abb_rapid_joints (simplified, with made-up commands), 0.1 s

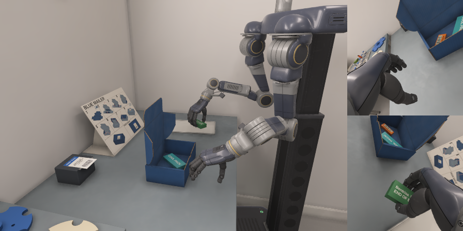R joints -11 -16 16 117 28 -73 -42, 354 -157 906, 0 -1 -100, 79 61 0, 39, tips 16 18 124, 21 72 125, 4 72 125, -12 71 122, -28 83 109. L joints 27 -7 26 110 44 -79 -59, 359 370 928, 17 -3 -98, -97 14 -18, 72, tips 15 -3 125, 21 -90 126, 4 -91 125, -13 -92 121, -27 -93 108. Torso joints 697. Base. Camera 432 1014 1388, 5 -94 -35, -100 -4 -3
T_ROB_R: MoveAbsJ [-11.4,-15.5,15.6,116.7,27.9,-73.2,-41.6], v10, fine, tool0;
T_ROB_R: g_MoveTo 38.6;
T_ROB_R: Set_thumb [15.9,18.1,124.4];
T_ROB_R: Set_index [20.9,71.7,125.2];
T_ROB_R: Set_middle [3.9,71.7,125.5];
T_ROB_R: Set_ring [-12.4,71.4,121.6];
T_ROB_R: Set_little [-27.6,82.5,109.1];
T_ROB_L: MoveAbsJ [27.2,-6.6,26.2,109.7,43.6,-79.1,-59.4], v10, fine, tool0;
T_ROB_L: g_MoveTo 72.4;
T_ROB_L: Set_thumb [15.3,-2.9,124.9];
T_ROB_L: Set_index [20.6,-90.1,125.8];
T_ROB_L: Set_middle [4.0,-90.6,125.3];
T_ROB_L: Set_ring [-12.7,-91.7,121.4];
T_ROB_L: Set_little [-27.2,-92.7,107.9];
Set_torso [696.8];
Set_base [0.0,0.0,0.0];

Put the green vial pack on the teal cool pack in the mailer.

T_ROB_R: MoveAbsJ [-15.2,-12.7,7.5,115.7,19.6,-70.3,-29.5], v400, fine, tool0;
T_ROB_R: g_MoveTo 23.7;
T_ROB_R: Set_thumb [15.8,35.7,120.7];
T_ROB_R: Set_index [20.7,62.1,123.3];
T_ROB_R: Set_middle [4.0,66.8,123.8];
T_ROB_R: Set_ring [-12.0,67.7,121.2];
T_ROB_R: Set_little [-27.6,82.1,109.1];
T_ROB_L: g_MoveTo 72.3;
T_ROB_L: Set_thumb [15.4,-2.4,125.0];
T_ROB_L: Set_index [20.6,-90.3,125.8];
T_ROB_L: Set_middle [3.7,-91.0,125.3];
T_ROB_L: Set_ring [-12.7,-91.6,121.4];
T_ROB_L: Set_little [-27.3,-92.9,108.3];
Set_base [-0.1,0.1,0.0];
